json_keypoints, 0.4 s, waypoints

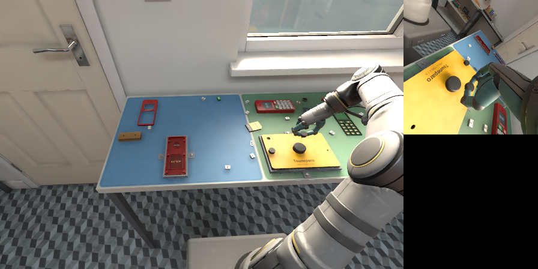R 415 -186 862, 1 0 -100, 0 100 0, 7, tips 15 25 90, 15 52 92, 6 37 53. Base. Head -3 48. Camera 18 154 1327, 67 -4 -74, -5 -100 0
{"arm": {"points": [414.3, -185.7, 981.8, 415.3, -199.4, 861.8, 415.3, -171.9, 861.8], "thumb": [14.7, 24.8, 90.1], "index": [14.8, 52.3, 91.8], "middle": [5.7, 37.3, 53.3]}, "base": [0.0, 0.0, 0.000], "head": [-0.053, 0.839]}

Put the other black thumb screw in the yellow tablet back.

{"arm": {"points": [395.2, -266.1, 965.8, 397.8, -276.3, 845.8, 392.2, -257.1, 845.7], "thumb": [14.6, 31.4, 87.6], "index": [15.9, 44.5, 88.2], "middle": [5.7, 37.3, 53.2]}, "base": [0.3, 0.0, 0.000], "head": [-0.056, 0.839]}
